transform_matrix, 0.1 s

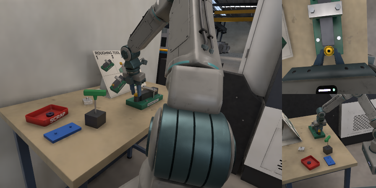R 551 -288 78, 9 -30 -95, -97 -25 -1, 30. Base. Camera -47 198 338, 71 -62 -32, -63 -77 8
matrix: 0.232 -0.969 0.087 0.551 -0.921 -0.248 -0.300 -0.288 0.312 -0.010 -0.950 0.078; gripper: 0.030
base: 0.000 0.000 0.000

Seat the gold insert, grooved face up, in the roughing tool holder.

matrix: 0.232 -0.969 0.087 0.551 -0.921 -0.247 -0.300 -0.288 0.312 -0.010 -0.950 0.078; gripper: 0.044
